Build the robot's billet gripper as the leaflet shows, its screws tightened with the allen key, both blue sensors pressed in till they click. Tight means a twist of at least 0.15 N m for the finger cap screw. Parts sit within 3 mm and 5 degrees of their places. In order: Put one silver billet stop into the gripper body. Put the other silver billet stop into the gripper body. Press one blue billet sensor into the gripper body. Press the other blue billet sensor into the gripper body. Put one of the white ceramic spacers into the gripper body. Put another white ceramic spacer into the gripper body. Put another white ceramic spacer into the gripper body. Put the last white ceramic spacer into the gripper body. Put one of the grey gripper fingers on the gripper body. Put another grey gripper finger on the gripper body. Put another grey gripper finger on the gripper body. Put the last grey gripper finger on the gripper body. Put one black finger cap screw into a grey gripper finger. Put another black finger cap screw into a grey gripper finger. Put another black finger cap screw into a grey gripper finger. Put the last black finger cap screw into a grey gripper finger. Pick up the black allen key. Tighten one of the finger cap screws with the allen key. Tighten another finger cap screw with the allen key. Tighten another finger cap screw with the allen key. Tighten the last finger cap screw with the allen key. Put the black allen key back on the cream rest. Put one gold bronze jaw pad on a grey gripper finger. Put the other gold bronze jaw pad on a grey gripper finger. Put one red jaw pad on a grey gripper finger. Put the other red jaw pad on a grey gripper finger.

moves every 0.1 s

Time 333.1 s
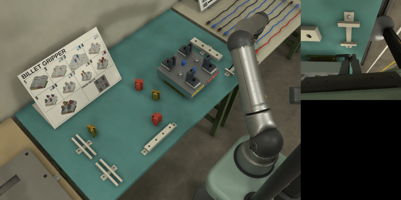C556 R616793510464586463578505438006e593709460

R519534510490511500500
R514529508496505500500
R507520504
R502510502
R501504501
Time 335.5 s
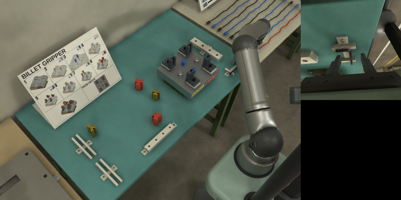C556 R621805513460582459571500430052e602720466

R494456497502498499500e488473487
R487449495504497498500e482464480
R480446492506496498500e478458474
R471448488507495497500e474457468
R465453485507495497500e472459463
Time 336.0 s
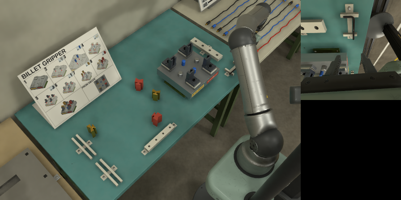C556 R612778509465587465576504435052e591700454

R460460483507494497500e472463461
R456466482507494497500e473466458
R451472480507494496500e474470456
R448477479506494496500e477474455
R447483478506494496500e479478456
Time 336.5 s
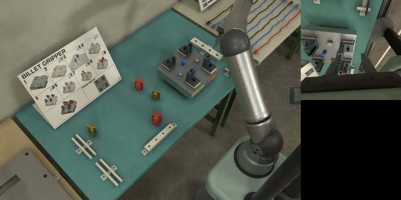C556 R587760499475593474583507444052e577682430

R446488477506494497500e481482458
R444494477506494497500
R445499477507494496500
R445503477506494496500
R445507477506494496500e482499470
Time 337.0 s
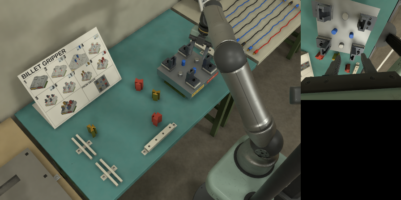C556 R557757486484597484589507455052e568675409

R445514478506494496500e479503472
R446518477506494496500e478506476
R450524479506494495500e477510479
R453531480506494495500e475515482
R457538483506494496500e472519485
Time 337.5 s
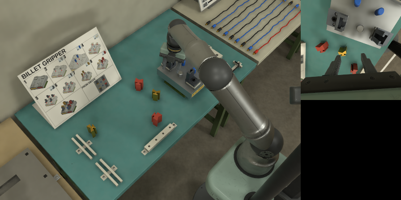C556 R530767475494600493594503465052e555679396

R463543485505494496500
R474546489504495497500
R484543494503497498500
R493532497
R497520499
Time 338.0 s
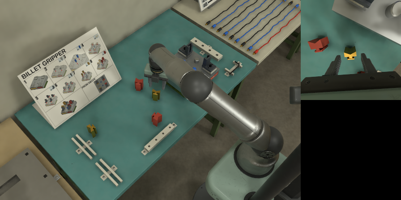C556 R515790468500600500596500473052e543690393

R500510500
R500504500
R500501500
hold
hold
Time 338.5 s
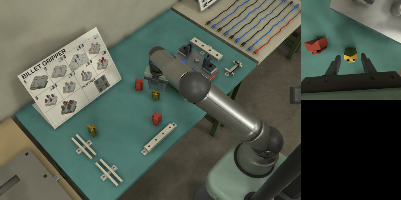C556 R515794468500600500596500473052e542691394

R499504500
R499509500
R499514500
R500516500e493509502
R500514500
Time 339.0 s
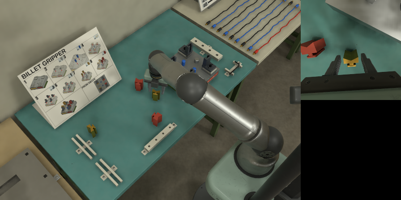C556 R515800468500600500596500473052e540694395

R500510500
hold
R500502500
R500500500
hold
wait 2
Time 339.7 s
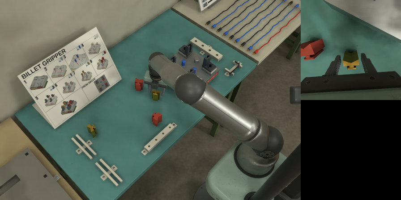C556 R515803468500600500596500473052e539696396

R500500500500500500460
R500500500500500500460
R500500500500500500460
R500500500500500500490
R500500500500500500490
R500500500500500500490
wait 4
R500491500500499500500
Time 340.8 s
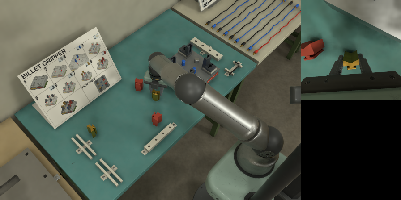C556 R515802468500600500596500473038e539696396

R501481500500497500500
R503467501500491500500
R506456502500484500500
R513449504499476500500e526473497
R521446507500471500500e531471499
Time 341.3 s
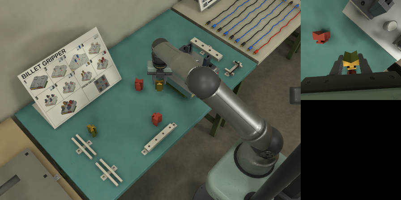C556 R518784469500600500600500498038e548685394

R528447510500469500500e535470502
R534451511500469500500e536472504
R540457513500469500500
R544464514500470499500
R544476514500474499500
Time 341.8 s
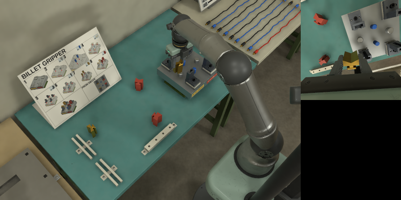C556 R540757477500600500581500558038e568670396

R539489513499479500500
R526501509499487500500
R513509504500495500500
R503508501
R501503500
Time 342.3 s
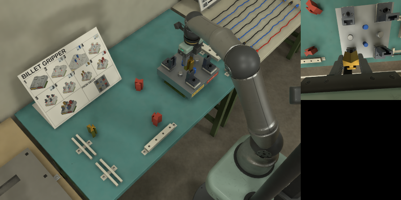C556 R550759480500600500571500571038e575668399

hold
R500499500500499500500
hold
hold
R500502499500501499500
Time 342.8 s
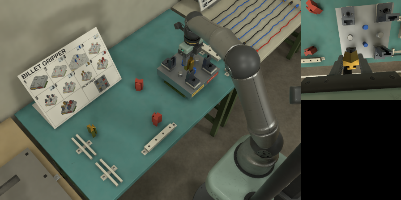C556 R550759480500600500570500571038e575668399

R501505499
R500506499
R500505499
R500503500
hold
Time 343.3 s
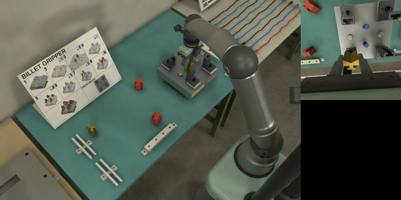C556 R550762480500600500571500571038e573669399

hold
hold
R500505499
R500512499
R500517500
R500519500
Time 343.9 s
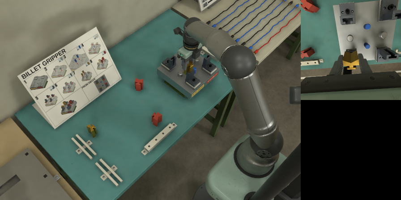C556 R550767480500600500571500571038e572670401

R500517500e491506503
R501513500
R501506500
R500501500
hold
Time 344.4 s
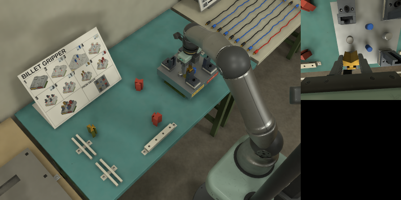C556 R550773480500600500571500571038e569672402

hold
R500501500500500500510
hold
hold
hold
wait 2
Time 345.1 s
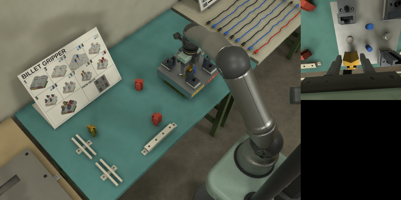C556 R550773480501600500571500571048e569672402

R500490500500500500504
R499479499500501500500
R496466497500504501500
R490457494499508501500
R479453488498514502500
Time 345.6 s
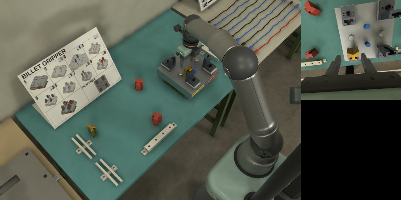C556 R548759478499600500575501566052e574668398

R467456481498519502500e502495483
R456469474497521502500e493500483
R448484470497522502500e486504485
R445497469496522502500e481507486
R444506468496522502500
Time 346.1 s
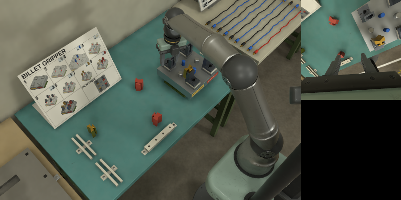C556 R524745464495600496595506532052e570668389

R445513468496522502500
R446517468496522502500
R448521469496523502500
R449524470495522501500e471521488
R449525471495522501500e470524488
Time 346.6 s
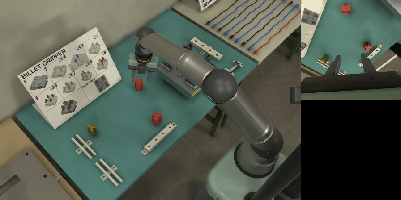C556 R494755447490599491599509489052e555677382

R449527471495522501500e472524489
R451528471495522501500e473525490
R451530472495522501500
R452532473495522501500
R452533473495522501500
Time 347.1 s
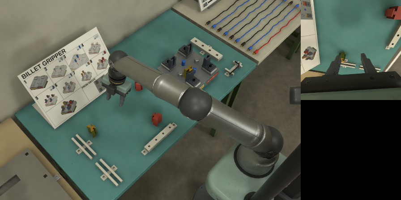C556 R467771431485598487585506448052e540692377

R453533473494521501500
R454534474494520501500
R459533477496516500500e479536497
R465530480497510500500e483534498
R476522486498505501500
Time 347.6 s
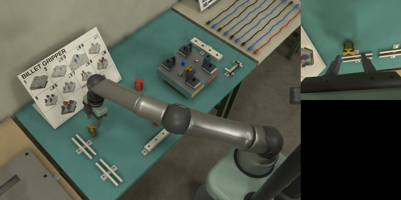C556 R444789416481597484564500423052e528712376

R486514494499502501500
R494507498
R497503499
hold
hold
hold
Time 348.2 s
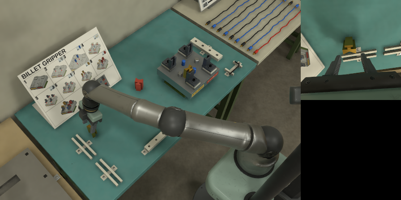C556 R440793414480597483563500422052e526716377

R499505502500501500500
R498510503500501501500
R499515502
R500516500
R500514500
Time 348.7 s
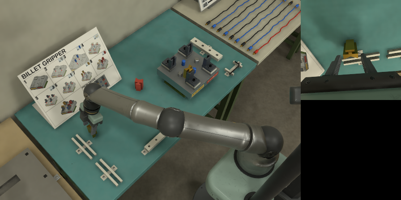C556 R439799415479596484562500422052e525718377

R500510500
R500505500
R500502500
hold
hold
